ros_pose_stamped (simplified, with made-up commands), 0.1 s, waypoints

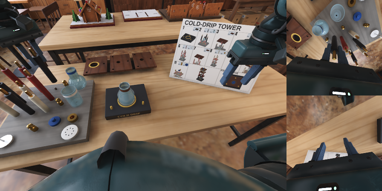R 328 -359 923, -1 0 -100, 20 98 -1, 58. L 547 292 940, 1 1 -100, -65 76 0, 21. Base. Head -11 49. Camera 106 -15 1175, 64 -12 -76, -19 -98 0
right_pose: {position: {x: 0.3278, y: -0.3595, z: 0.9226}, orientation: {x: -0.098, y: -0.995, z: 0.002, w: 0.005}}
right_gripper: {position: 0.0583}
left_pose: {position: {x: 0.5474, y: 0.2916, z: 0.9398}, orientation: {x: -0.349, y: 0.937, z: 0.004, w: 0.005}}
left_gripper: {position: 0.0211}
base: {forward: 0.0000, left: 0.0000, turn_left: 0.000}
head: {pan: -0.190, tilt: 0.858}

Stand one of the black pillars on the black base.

right_pose: {position: {x: 0.3271, y: -0.3589, z: 0.9224}, orientation: {x: -0.098, y: -0.995, z: 0.004, w: 0.004}}
left_pose: {position: {x: 0.4950, y: 0.2102, z: 0.9733}, orientation: {x: -0.346, y: 0.938, z: 0.002, w: 0.003}}
left_gripper: {position: 0.0167}
base: {forward: 0.0005, left: -0.0001, turn_left: 0.000}
head: {pan: -0.187, tilt: 0.855}
